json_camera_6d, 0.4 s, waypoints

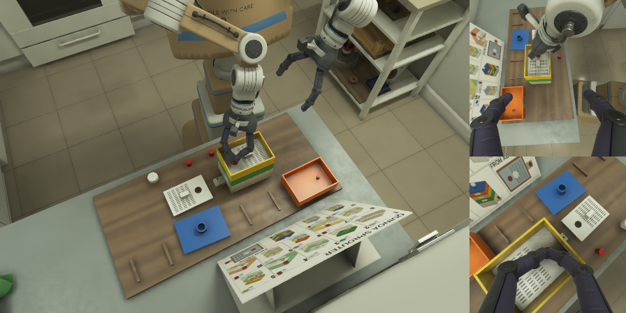R 0 -2 975, -12 81 57, -95 -26 16, 0, tips 0 -8 146, 0 4 145. L 151 -178 893, -48 62 63, -42 -79 45, 112, tips 0 65 146, 0 -64 147. Base. Camera 988, -1 -49 -87
{"right": {"position": [0.000, -0.002, 0.975], "rotation": [-0.276, 0.527, -0.804, -0.953, -0.257, 0.159], "gripper": 0.000, "thumb": [0.000, -0.008, 0.146], "index": [0.000, 0.004, 0.145]}, "left": {"position": [0.151, -0.178, 0.893], "rotation": [-0.770, 0.054, -0.636, -0.425, -0.786, 0.448], "gripper": 0.112, "thumb": [0.000, 0.065, 0.146], "index": [0.000, -0.064, 0.147]}, "base": [0.000, 0.000, 0.000]}

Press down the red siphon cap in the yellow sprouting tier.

{"right": {"position": [0.002, 0.001, 0.983], "rotation": [-0.277, 0.525, -0.805, -0.953, -0.257, 0.160], "gripper": 0.024, "thumb": [0.000, -0.021, 0.147], "index": [0.000, 0.020, 0.147]}, "left": {"position": [0.151, -0.180, 0.892], "rotation": [-0.770, 0.054, -0.636, -0.425, -0.787, 0.448], "gripper": 0.112, "thumb": [0.000, 0.065, 0.146], "index": [0.000, -0.065, 0.147]}, "base": [0.000, 0.000, 0.000]}
